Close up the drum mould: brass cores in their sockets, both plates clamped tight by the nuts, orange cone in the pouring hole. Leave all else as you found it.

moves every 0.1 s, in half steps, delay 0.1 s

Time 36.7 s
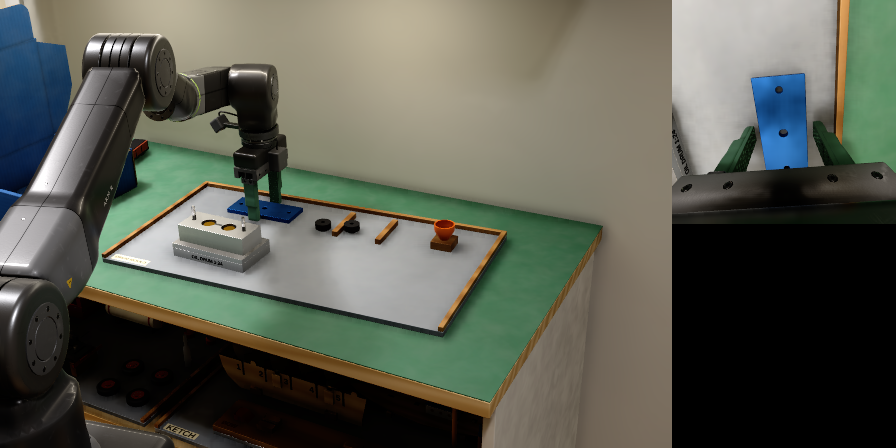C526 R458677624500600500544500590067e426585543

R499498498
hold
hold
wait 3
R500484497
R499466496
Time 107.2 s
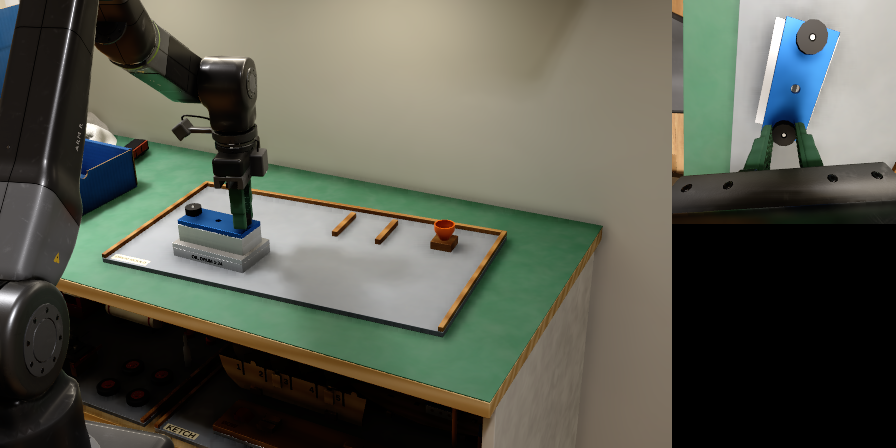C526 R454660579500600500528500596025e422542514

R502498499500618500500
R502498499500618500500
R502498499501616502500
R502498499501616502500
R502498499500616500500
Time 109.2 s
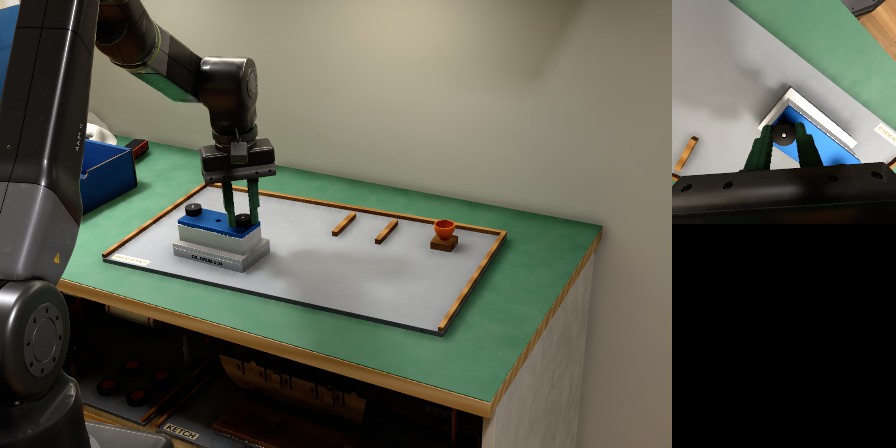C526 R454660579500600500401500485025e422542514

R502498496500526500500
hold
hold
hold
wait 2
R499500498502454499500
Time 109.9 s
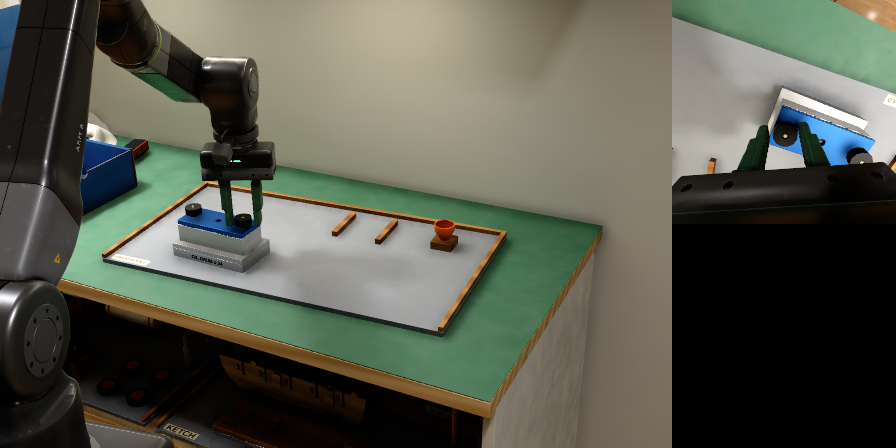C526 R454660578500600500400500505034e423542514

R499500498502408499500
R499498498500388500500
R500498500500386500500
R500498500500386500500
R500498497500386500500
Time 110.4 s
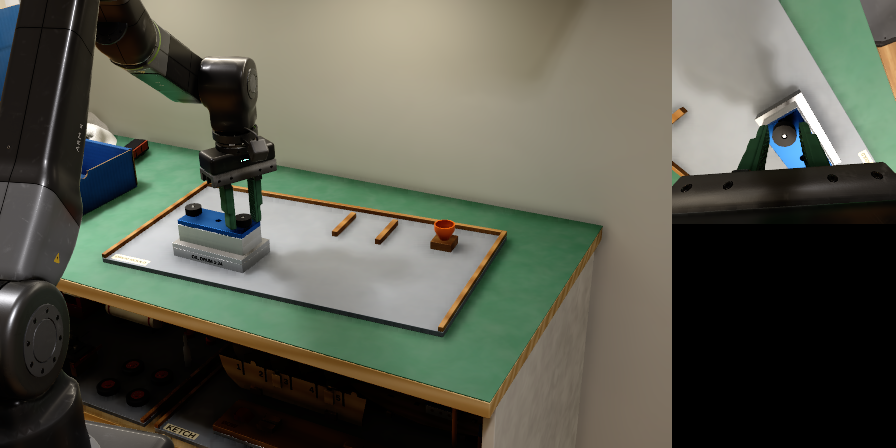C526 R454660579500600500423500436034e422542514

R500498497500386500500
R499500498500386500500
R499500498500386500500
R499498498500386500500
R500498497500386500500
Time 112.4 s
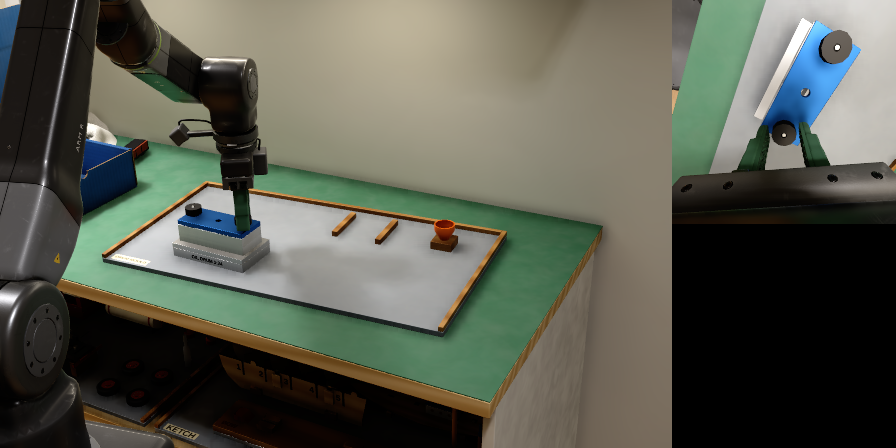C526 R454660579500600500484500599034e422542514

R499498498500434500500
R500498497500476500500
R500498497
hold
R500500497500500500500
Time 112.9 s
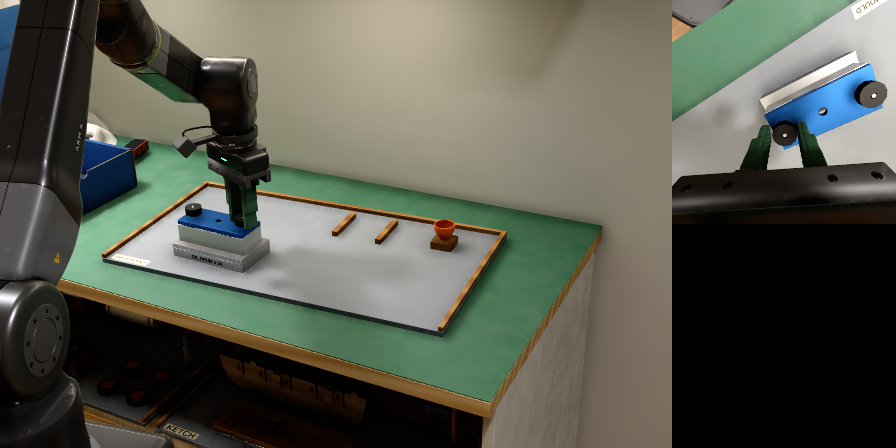C526 R454660579500600500438500578025e422542514

hold
R500500497500500500495
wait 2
R500500497500546500500
R500500497500592500500
R500500497500612500500
R499500498500614500500
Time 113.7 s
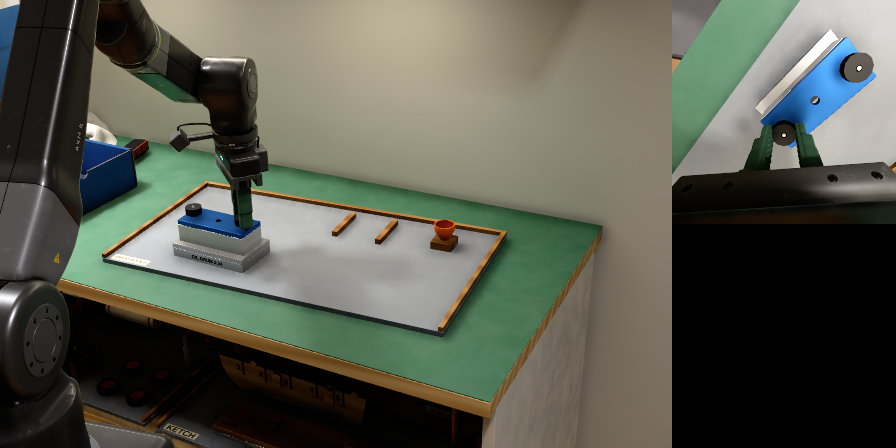C526 R454660579500600500466500594025e422542514

R500500500500614500500
R500500500500614500500
R500500500500614500500
R500500500500614500500
R500500500501614502500
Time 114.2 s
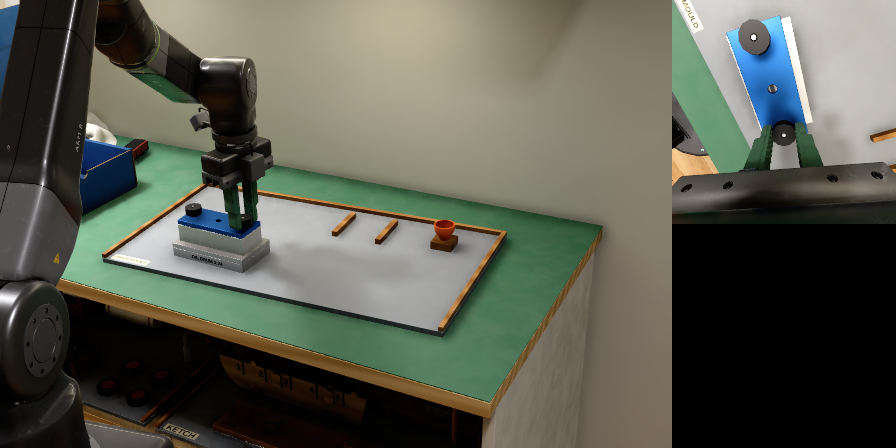C526 R454660578500600500572500569025e422542514

R500500500501614502500
R502500499500614500500
R502500499500614500500
R502500499500614500500
R502500499500614500500
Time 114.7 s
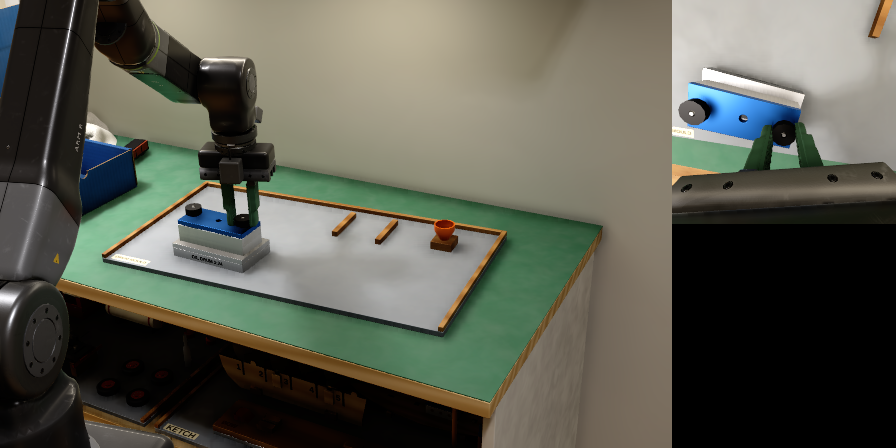C526 R454660578500600500596500473025e422542514

R502500499500614500500
R502500499500614500500
R502500499500614500500
R502500499500614500500
R502500499500614500500
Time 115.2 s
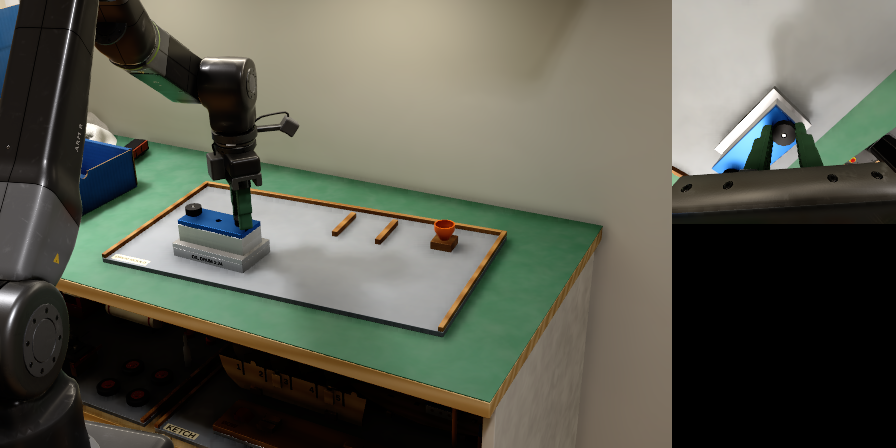C526 R454660579500600500524500403025e422542514

R502500499500614500500
R502500499500614500500
R502500499500614500500
R502500499500614500500
R502500499500614500500
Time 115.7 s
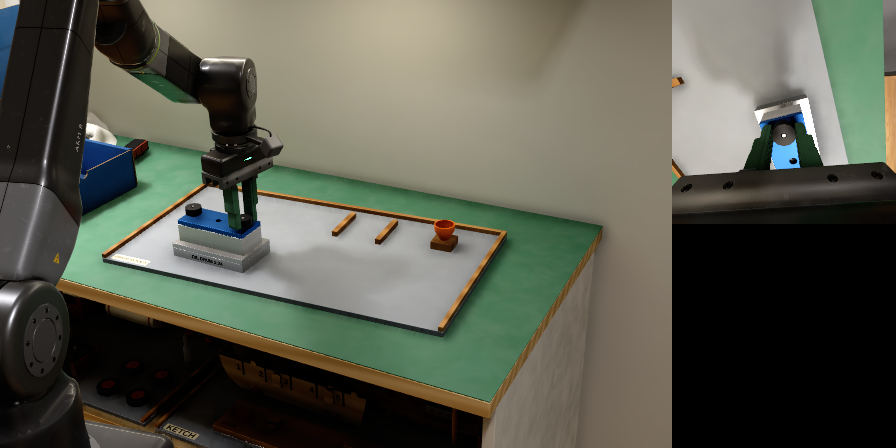C526 R454660579500600500428500430025e422542514

R502500499500614500500
R502500499500606500510
R500500497501566502509
R500500497501526502500
R500500497500504500500
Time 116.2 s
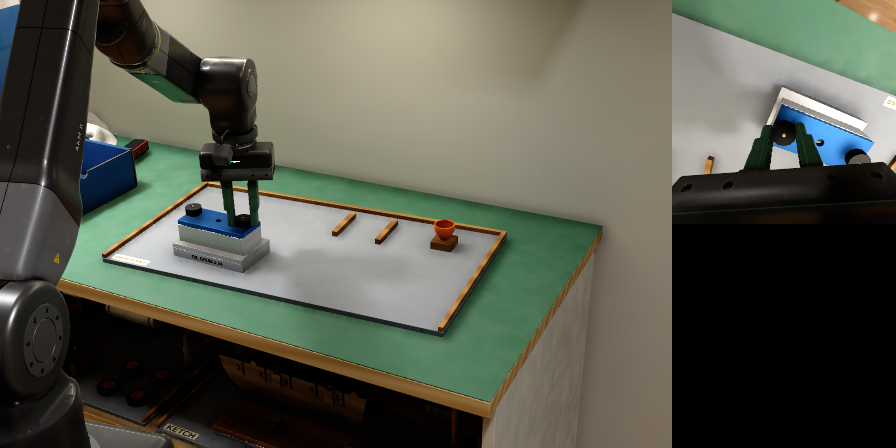C526 R454660579500600500400500503025e422542514

hold
hold
hold
hold
R500498500500454500500
R500498500500406500500
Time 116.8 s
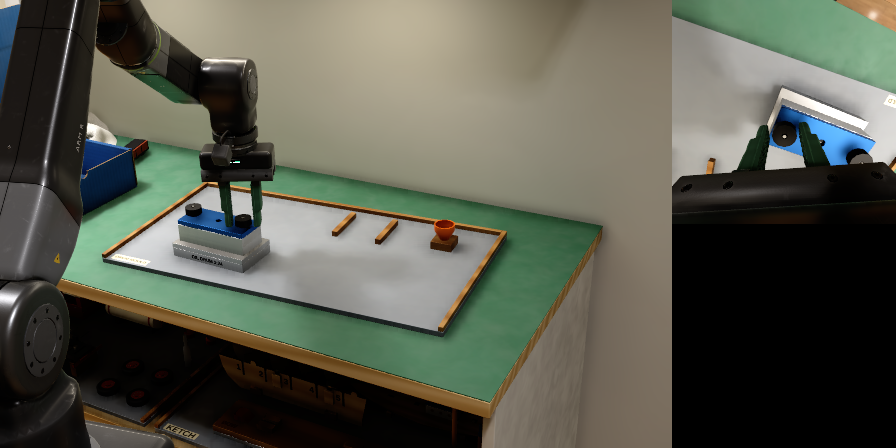C526 R454661579500600500400500501034e422542514

R500498497500386500500
R500498497500384500500
R499498498500384500500
R499500498500384500500
R499500498500384500500
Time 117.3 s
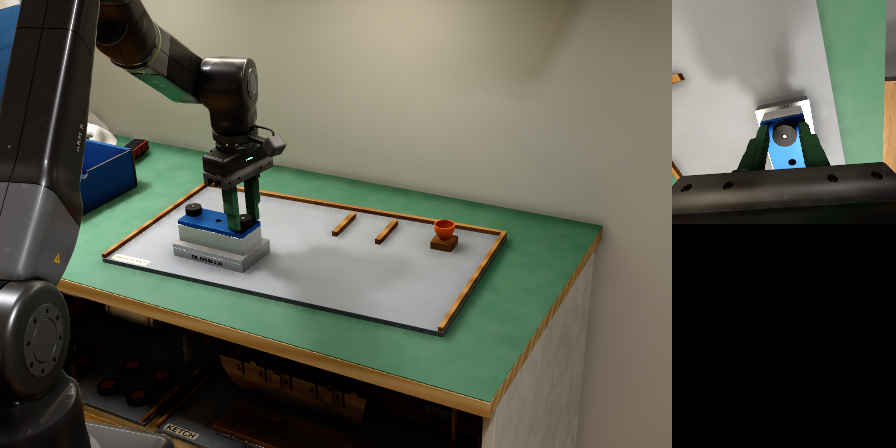C526 R454660579500600500439500420034e422542514

R500498497500384500500
R500498497500384500500
R499498498500384500500
R500498500500384500500
R500498500500384500500
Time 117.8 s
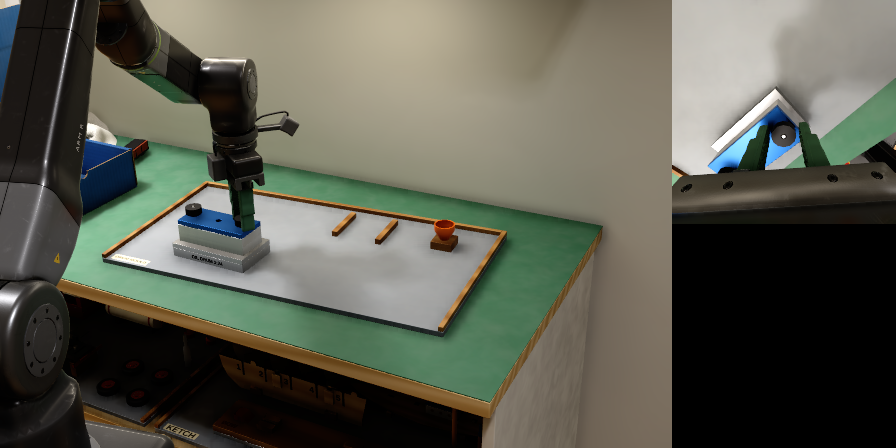C526 R454660579500600500550500413034e422542514

R500498497500384500500
R500498497500384500500
R499498498500384500500
R499498498500384500500
R499498498502384499500
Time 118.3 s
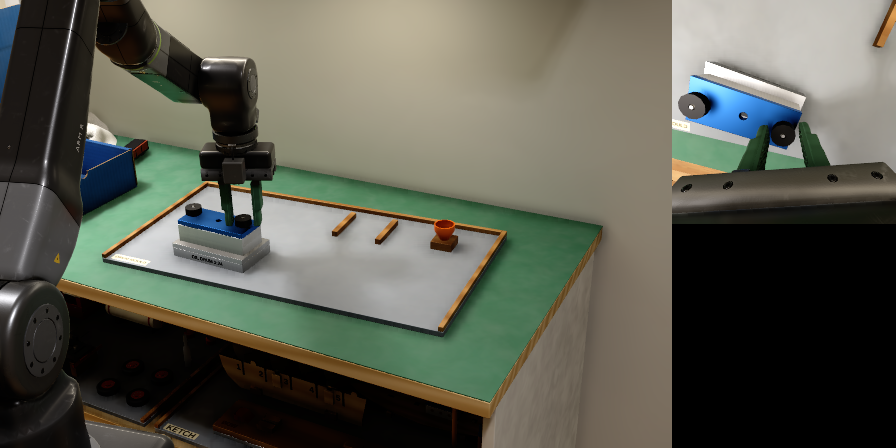C526 R454660579500600500600500502034e422542514

R500498497502384499500
R499498498500384500500
R499500498500384500500
R499500498500384500500
R500498497500384500500
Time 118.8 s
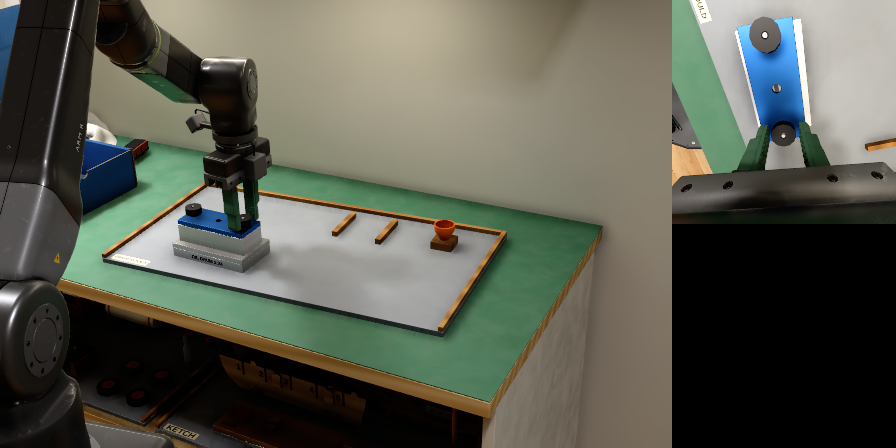C526 R454660579500600500556500583034e422542514

R502498499500384500500
R502498499502384499500
R499498498502384499500
R498498497500392500466
R499498498500432500500
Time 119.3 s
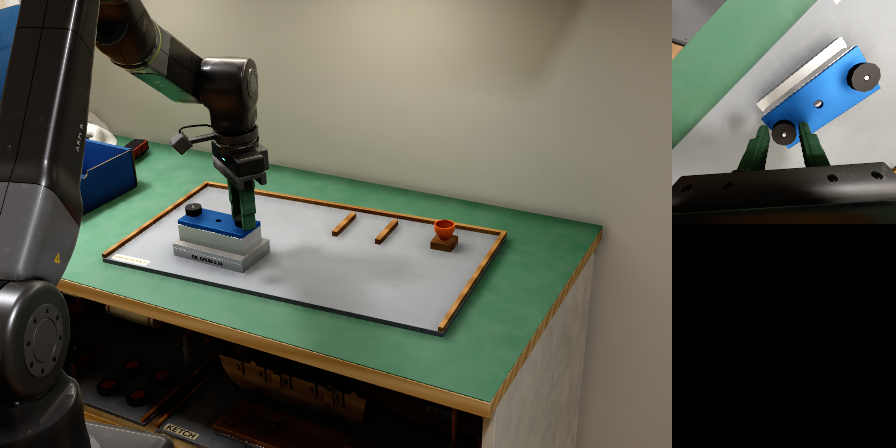C526 R454660579500600500446500584034e422542514

R500498500500474500500
hold
hold
hold
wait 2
R500500497500546500500
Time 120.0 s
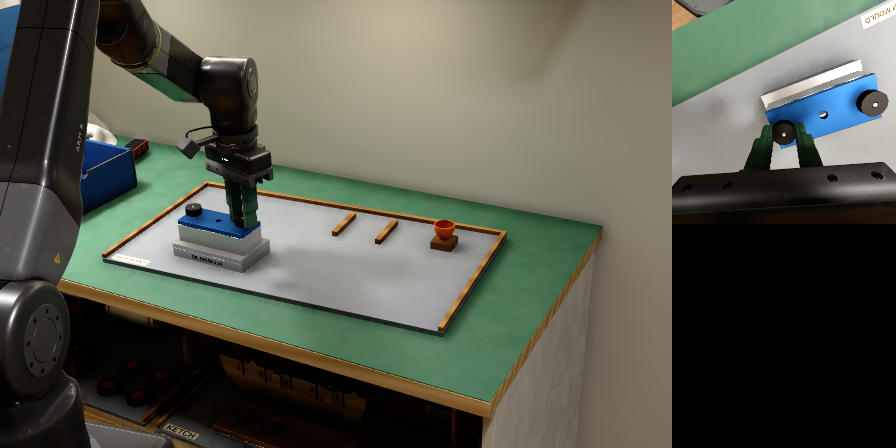C526 R454660579500600500430500571025e422542514

R500500497500594500500
R500500497500612500500
R499500498500614500500
R499500498500614500500
R499500498500614500500
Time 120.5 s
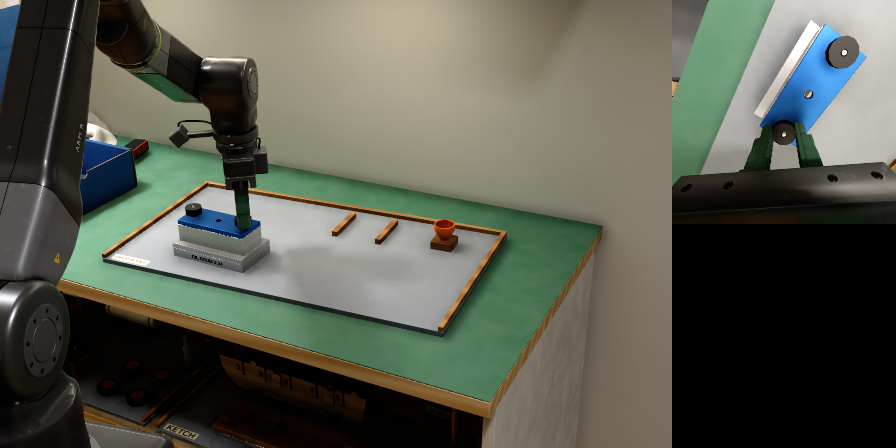C526 R454660579500600500497500600025e422542514

R499500498500614500500
R500500500500614500500
R500500500500614500500
R500500500500614500500
R500500500500614500500
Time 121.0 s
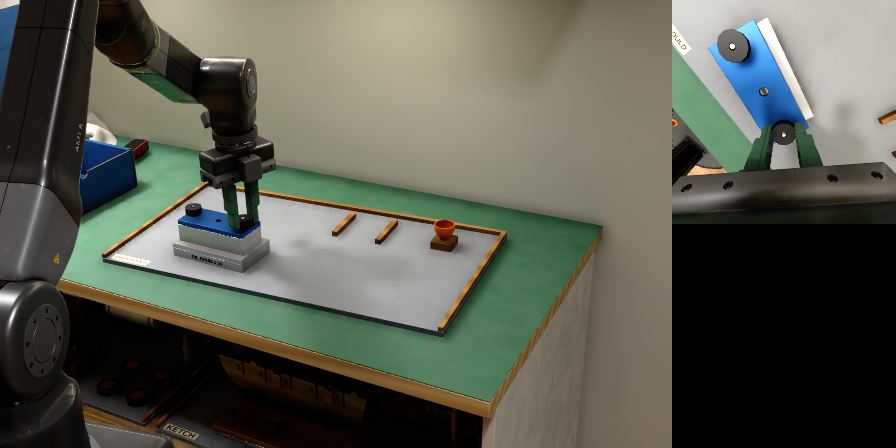C526 R454660578500600500585500553025e422542514

R500500500501612502500
R500500500501612502500
R500500500501614502500
R501500502501614502500
R503500500501614502500
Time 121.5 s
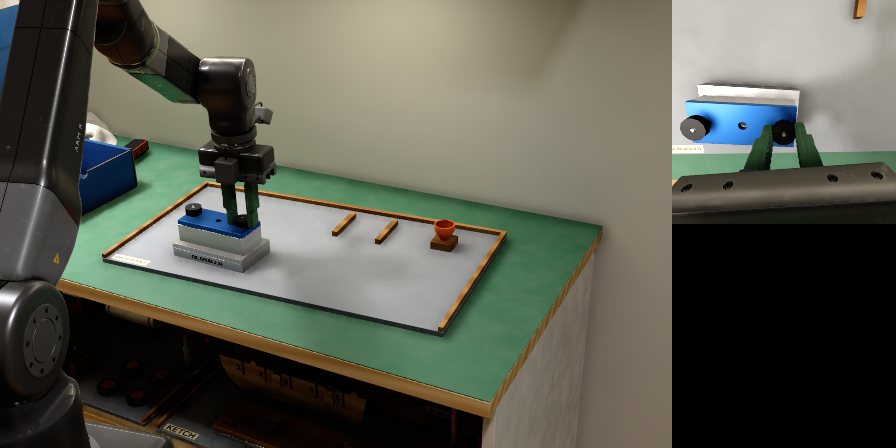C526 R454660578500600500589499454025e422542514

R503500500501614502500
R503500500501612502500
R502500499501600502500
R502500499503584500500
R502500499502570499500
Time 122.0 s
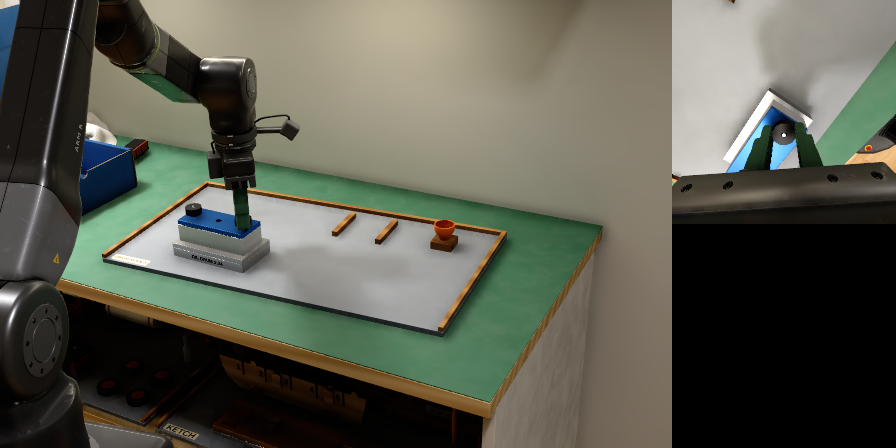C526 R454660579500600499509499400025e422543515

R502500499500560500500
R503500498500548500500
R503500498500538500500
R502500499500524500500
hold
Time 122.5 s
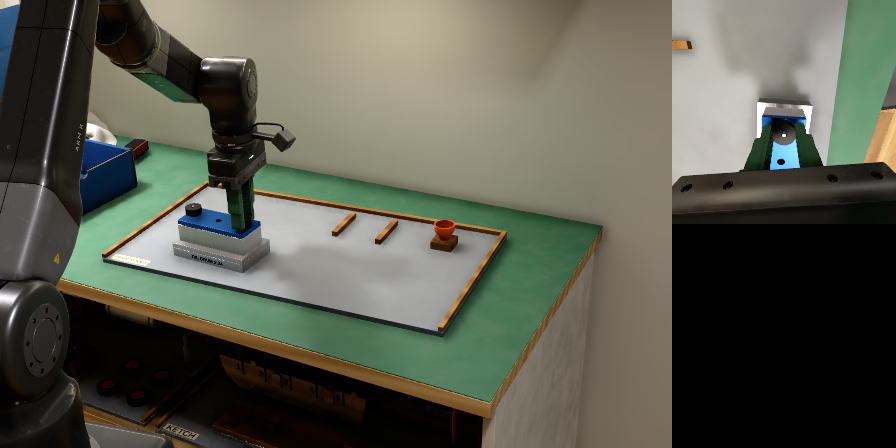C526 R454660579500600500465499406025e422542514

hold
R502500499502504499516
hold
hold
hold
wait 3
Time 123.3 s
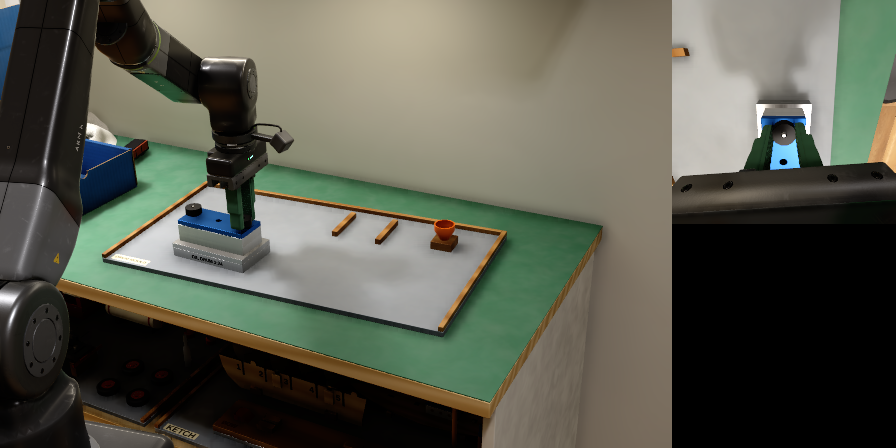C526 R454660579500600500459500409025e422542514

hold
R500498497500502500500
hold
hold
hold
R499484498500500500506
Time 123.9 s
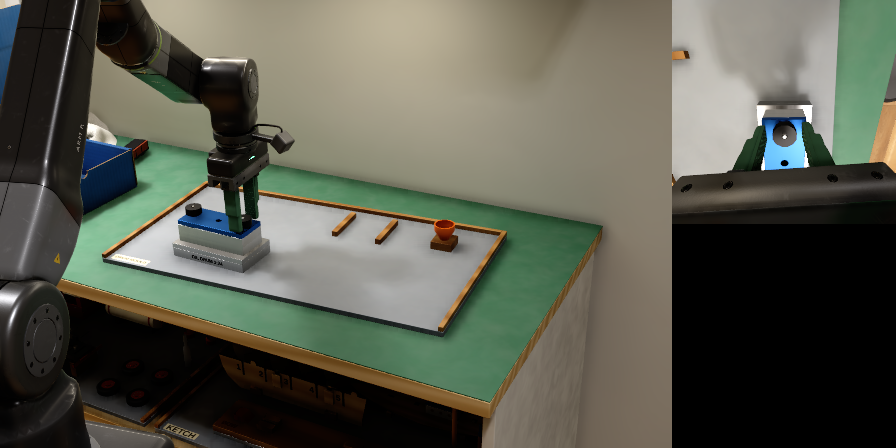C526 R454660579500600500457500410041e423542514

R503470498
R522456499
R546452500
R578470503500502500500
R600492506
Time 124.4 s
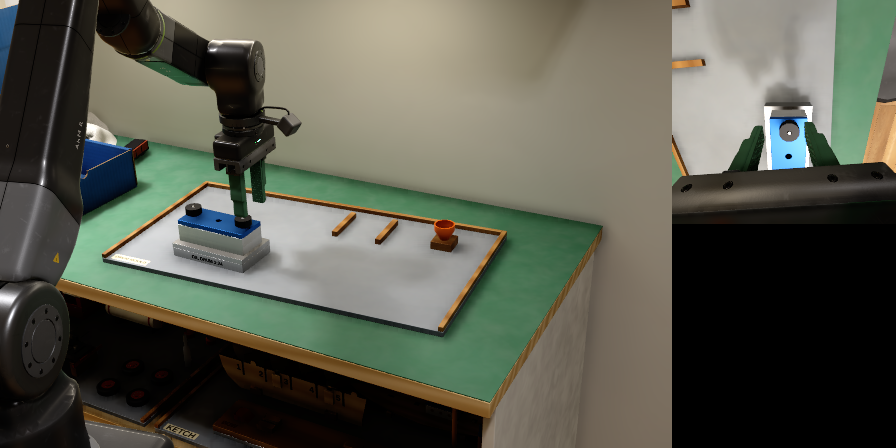C526 R459652579500600500457500410047e424540511

R610506506500502500500
R610506506500504500500
R610506506
R610506506502502499500
R609506505502502499500
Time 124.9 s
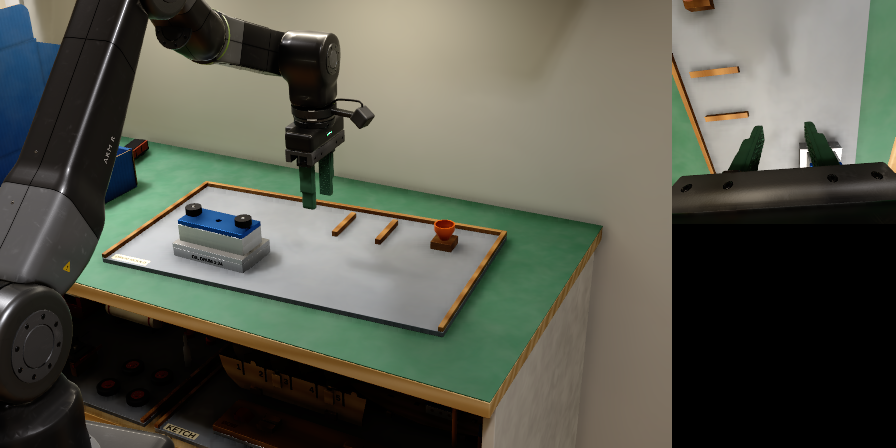C526 R487653581499600499455499411047e439549516

R609506505500504497500
R610506506
R610506506500504500500
R608506506
R600510506502502499500
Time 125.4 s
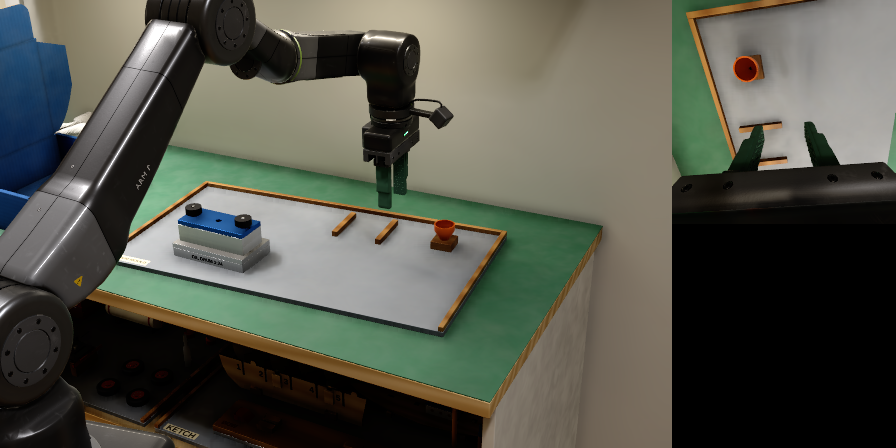C526 R517655583499600500452499412047e456565520

R578522503500502497500
R551534501
R524534502
R507526500
R497512500
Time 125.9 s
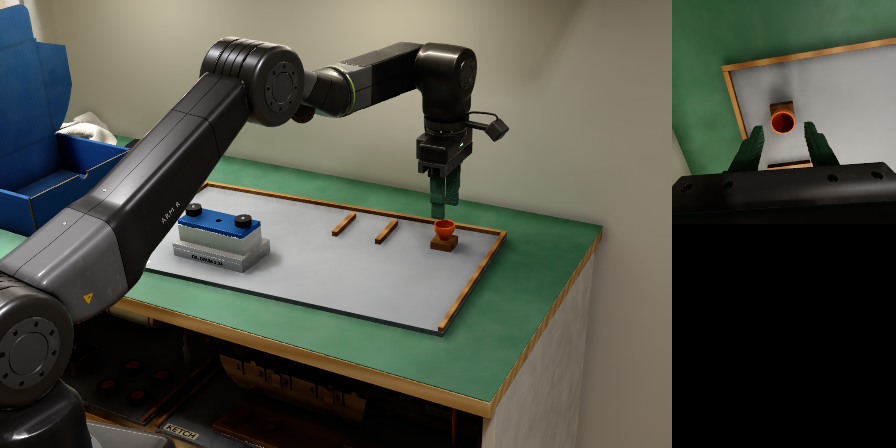C526 R536662584500600499451499413047e468584523

hold
R497498500
hold
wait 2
R497496500
R494496499
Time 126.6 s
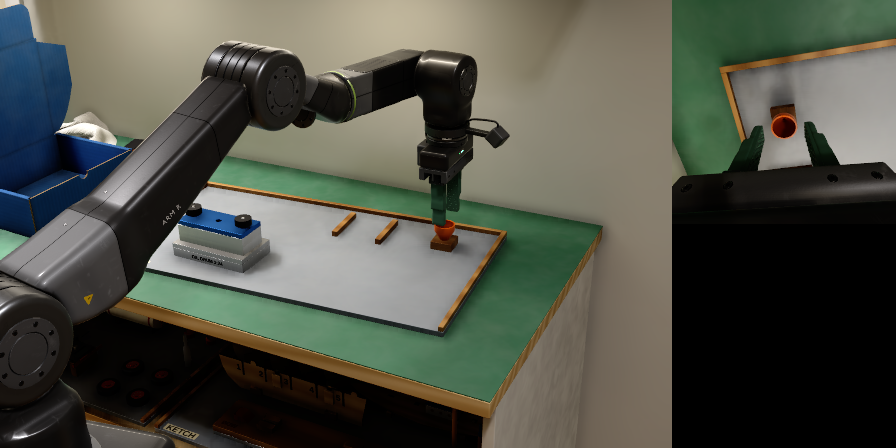C526 R536664584500600500451500413047e468585524

hold
hold
hold
R497506500
R497514500
R497522500
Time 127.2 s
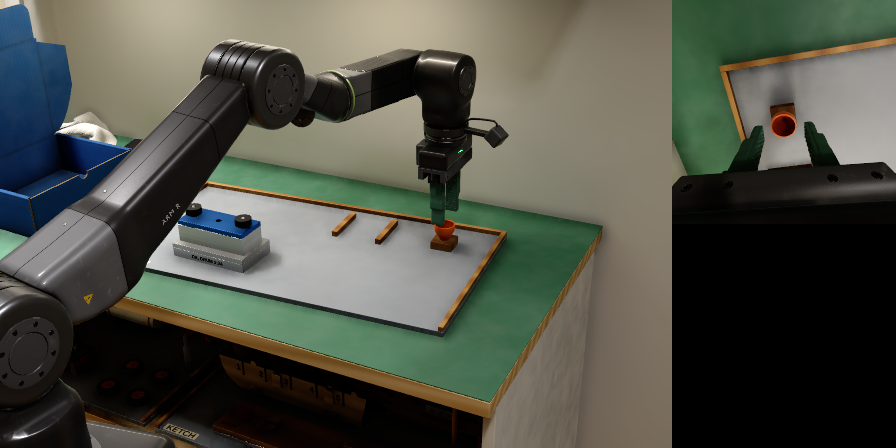C526 R535663584500600500451500413047e468585524

R499526498
R499522498
R499514498
hold
R496500498
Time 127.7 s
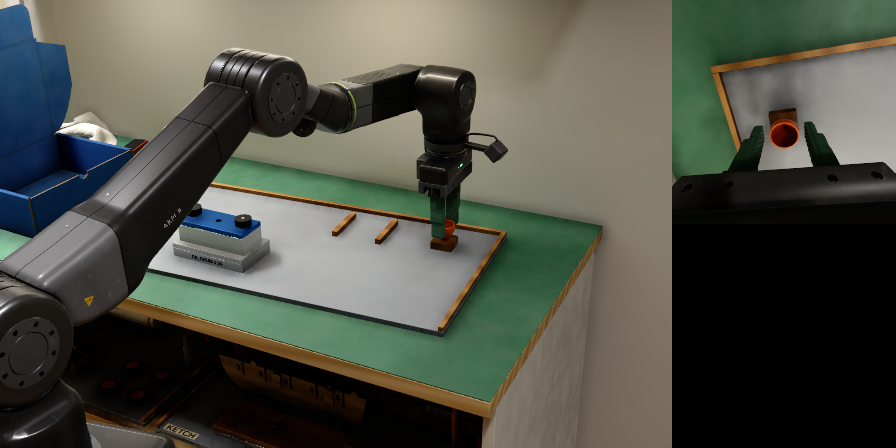C526 R536669585500600500451500413047e468588524

hold
R497498500
hold
R499498498500500500481
hold
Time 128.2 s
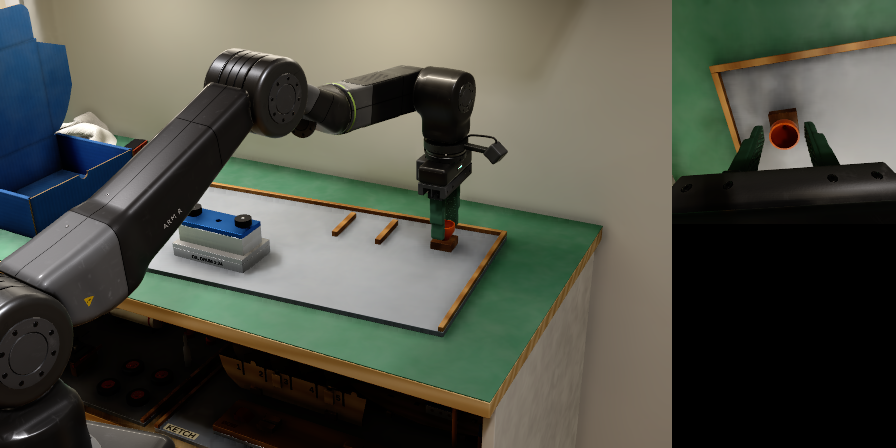C526 R535670585500600500451500413047e468588525

hold
hold
hold
hold
R497484500500500500495
R494468499
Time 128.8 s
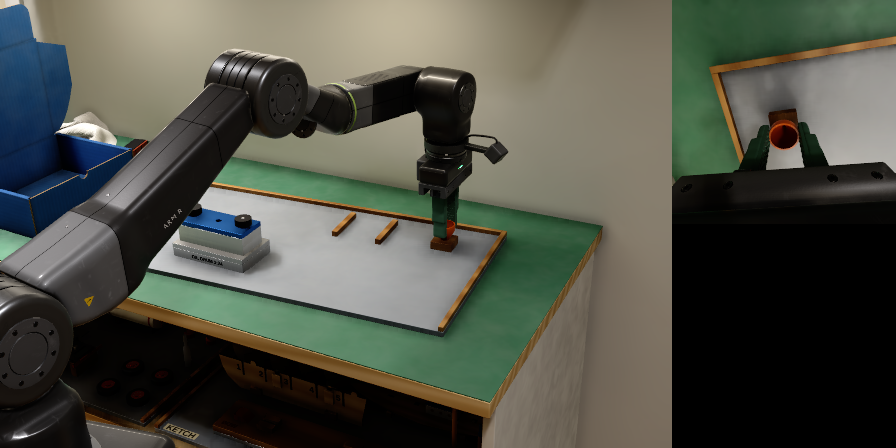C526 R536670585500600500451500413032e468588524

R479450499
R456442498
R424450500
R400470498
R388480498
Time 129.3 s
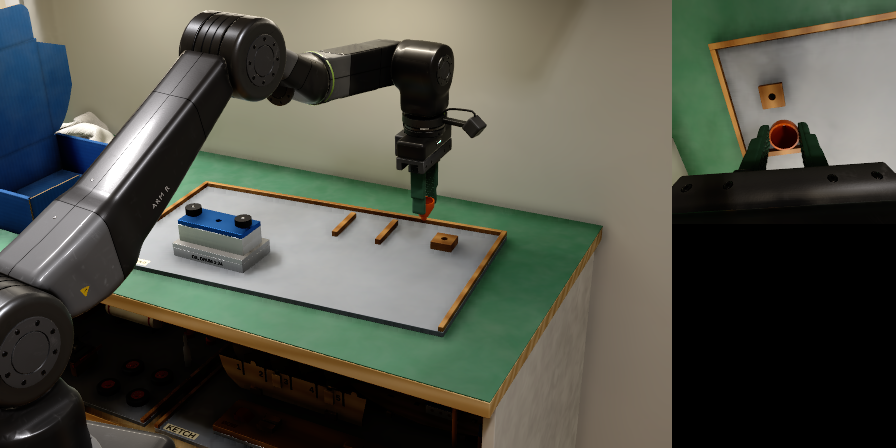C526 R527659585500600500451500413032e462575523

R386482499
R386482499
R386482499
R389482499
R389482499
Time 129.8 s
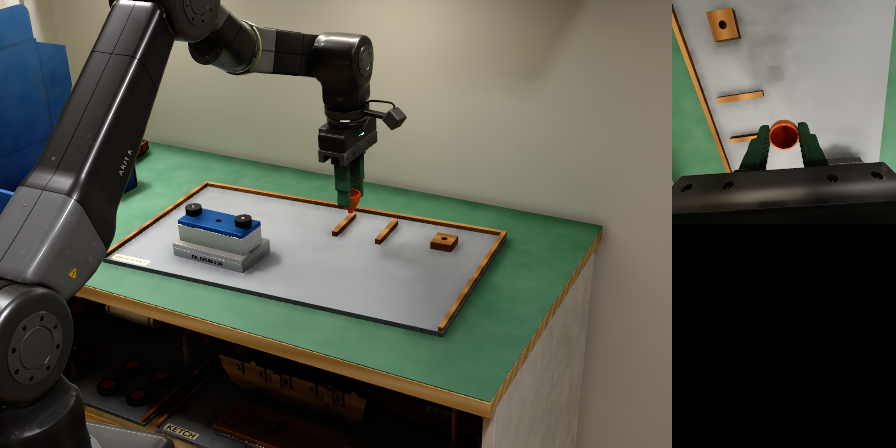C526 R494654585500600500451500413032e445556519

R389482499
R389482499
R389484499
R389484499
R390484498
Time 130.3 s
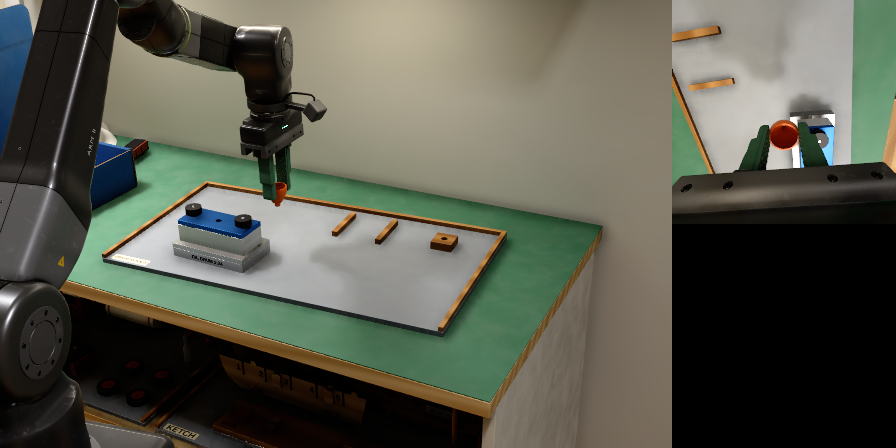C526 R465650585501600500451500413032e428544515

R396486499
R419506499
R446528498
R473534498
R490526497501500502500
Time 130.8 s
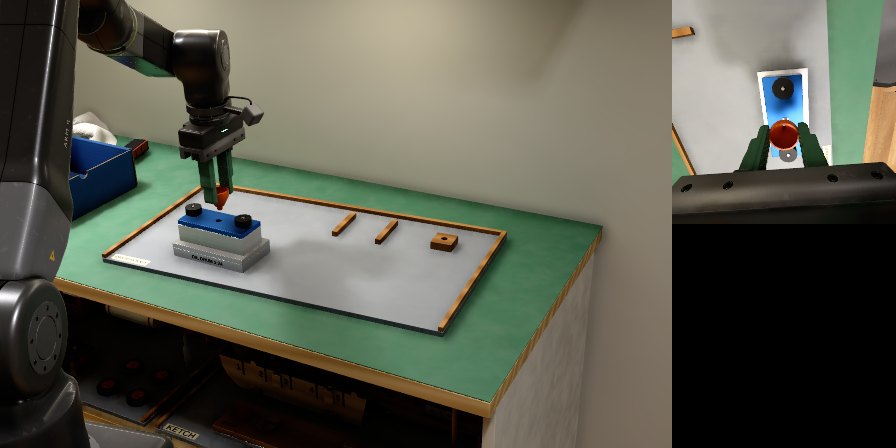C526 R444652585500600499451500413032e417540513

R499514498
hold
hold
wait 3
R503498498
hold
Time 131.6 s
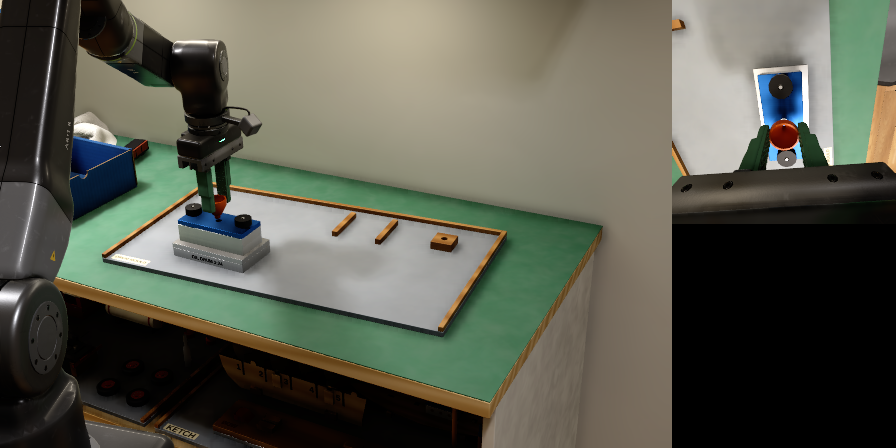C526 R443655585500600500451500413032e416542515

hold
hold
R500500497
R500502497
R500506497
R499508498
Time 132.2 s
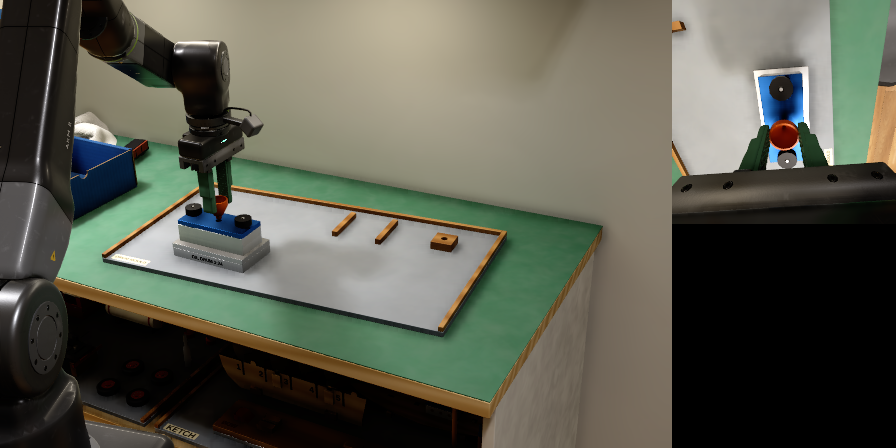C526 R444655585500600500451500413032e417542515

R499508498
R499506498
R500506497
R500506497
R500506497
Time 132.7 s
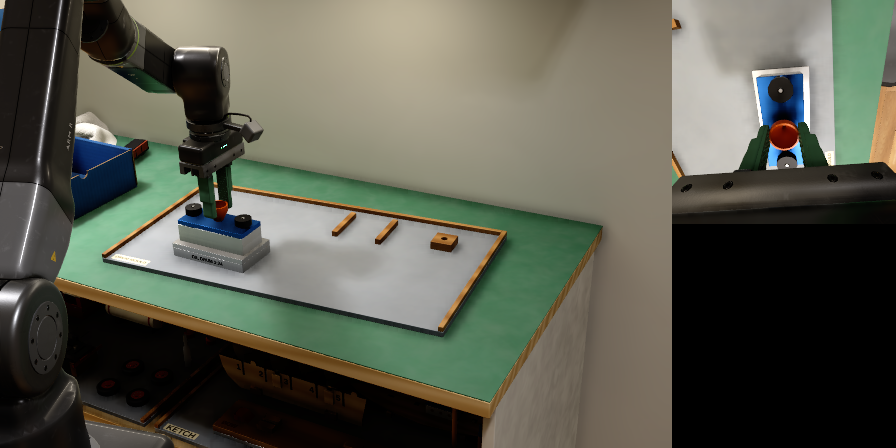C526 R443658585500600500451500413032e417542516

hold
hold
R500498497
hold
hold
hold
R500498497500500500514
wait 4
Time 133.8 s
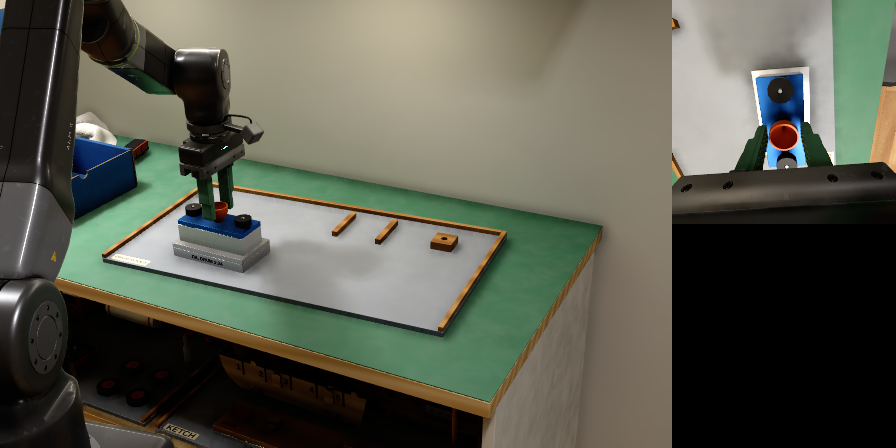C526 R444658584500600500451500413046e417543516

R500500500
hold
hold
hold
R499488498
R500476497
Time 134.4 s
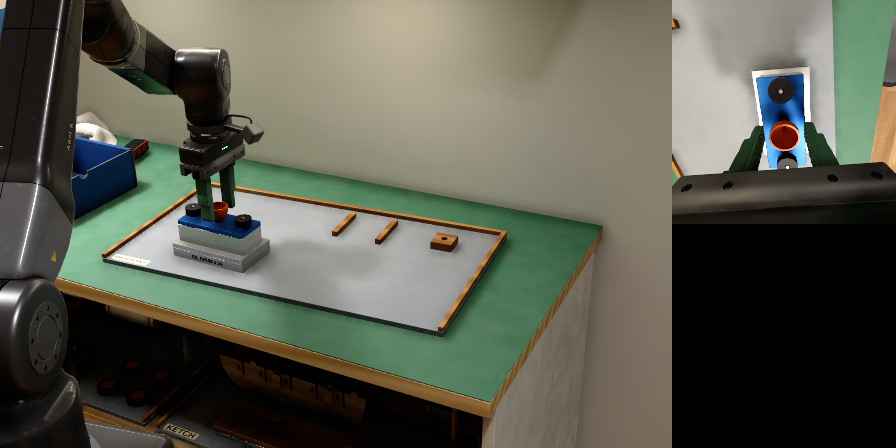C526 R444658585500600500451500413046e417543516

R500458497
R500442493500500500540
R494426479500500500540
R491422462500500500540
R485434444500500500540
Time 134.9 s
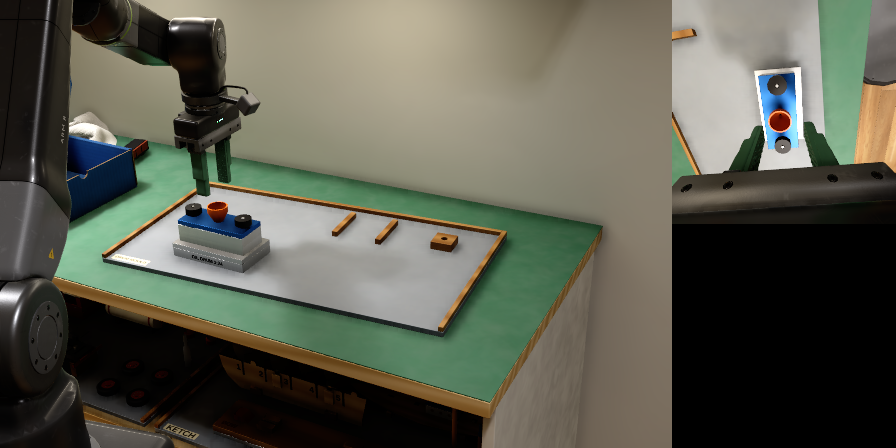C526 R443644582500600500451500413046e416537509

R483454435500500500540
R483470438500500500534
R486478448
R489486463
R495490476
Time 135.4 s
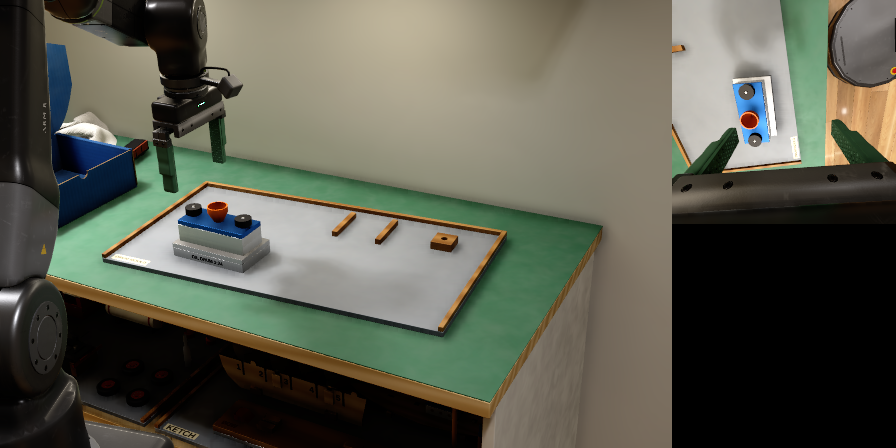C526 R439634568500600501451500413110e413527494

R499494488
R498498494
hold
hold
hold
